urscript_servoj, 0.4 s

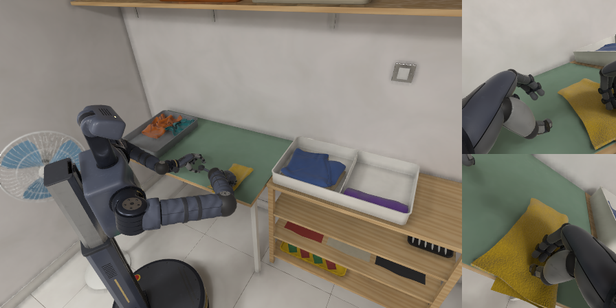R joints 76 11 -105 85 40 -43 73, 545 112 783, -2 17 -98, 87 48 7, 10, tips 15 34 124, 21 59 125, 4 59 125, -13 60 122, -28 62 109. L joints 10 63 -52 135 -33 -70 110, 465 244 861, 64 -13 -76, -74 -38 -56, 43, tips 15 -18 124, 24 -76 125, 6 -76 125, -10 -40 66, -22 -39 60. Torso joints 652. Base. Camera 121 -997 1880, 32 73 -60, 88 -46 -9
servoj([1.3232, 0.1896, -1.8311, 1.4849, 0.6967, -0.7491, 1.2764]) # right
rq_move(229) # right
set_thumb([0.015, 0.034, 0.124]) # right
set_index([0.021, 0.059, 0.125]) # right
set_middle([0.004, 0.059, 0.125]) # right
set_ring([-0.013, 0.060, 0.122]) # right
set_little([-0.028, 0.062, 0.109]) # right
servoj([0.1659, 1.0918, -0.9133, 2.3600, -0.5771, -1.2193, 1.9259]) # left
rq_move(140) # left
set_thumb([0.015, -0.018, 0.124]) # left
set_index([0.024, -0.076, 0.125]) # left
set_middle([0.006, -0.076, 0.125]) # left
set_ring([-0.010, -0.040, 0.066]) # left
set_little([-0.022, -0.039, 0.060]) # left
set_torso([0.652])
set_base([0.000, 0.000, 0.0000])

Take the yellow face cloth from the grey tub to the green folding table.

servoj([1.3417, 0.2092, -1.8534, 1.4843, 0.7245, -0.7078, 1.2491]) # right
rq_move(227) # right
set_middle([0.004, 0.059, 0.126]) # right
set_little([-0.027, 0.062, 0.109]) # right
servoj([0.1671, 1.0931, -0.9123, 2.3614, -0.5743, -1.2196, 1.9247]) # left
rq_move(139) # left
set_thumb([0.015, -0.017, 0.124]) # left
set_little([-0.021, -0.039, 0.059]) # left
set_torso([0.651])
set_base([0.000, 0.000, 0.0002])
